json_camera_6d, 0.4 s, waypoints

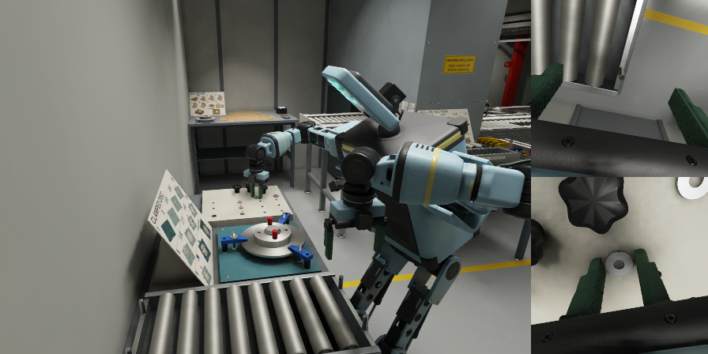R -41 87 1554, 1 94 34, 87 16 -47, 32. L 205 170 766, 2 94 34, 98 -7 16, 110. Base. Camera 622, -1 -94 -34
{"right": {"position": [-0.041, 0.087, 1.554], "rotation": [0.498, -0.301, 0.813, 0.867, 0.160, -0.472], "gripper": 0.032}, "left": {"position": [0.205, 0.170, 0.766], "rotation": [-0.179, -0.329, 0.927, 0.984, -0.075, 0.163], "gripper": 0.110}, "base": [0.000, 0.000, 0.000]}

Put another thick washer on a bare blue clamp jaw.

{"right": {"position": [-0.041, 0.078, 1.552], "rotation": [0.494, -0.302, 0.815, 0.869, 0.159, -0.468], "gripper": 0.014}, "left": {"position": [0.204, 0.171, 0.766], "rotation": [-0.179, -0.329, 0.927, 0.984, -0.075, 0.163], "gripper": 0.110}, "base": [0.000, 0.000, 0.000]}
